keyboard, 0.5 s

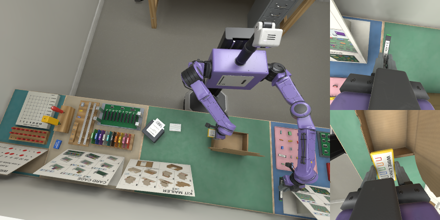R 317 1116 174, -1 100 0, -15 0 -99, 54. L 689 1123 -158, -10 88 -46, -98 0 21, 14. Base. Camera 1243, -2 96 29, 100 2 0

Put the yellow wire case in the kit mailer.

R> d105 f15 s30 e1 x5 L> x4
